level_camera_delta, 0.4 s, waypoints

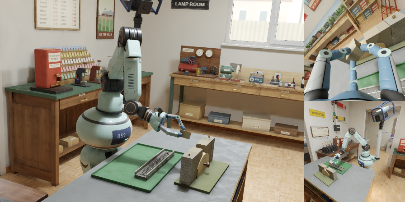R 158 444 1364, 89 30 -35, -40 89 -24, 33, tips 0 -18 143, 26 11 146, -25 10 146. Base. Camera 615, 1 22 98, 100 -6 0

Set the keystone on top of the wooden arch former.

R541517472528520468485t500504499i480496493m520496492 B500500500
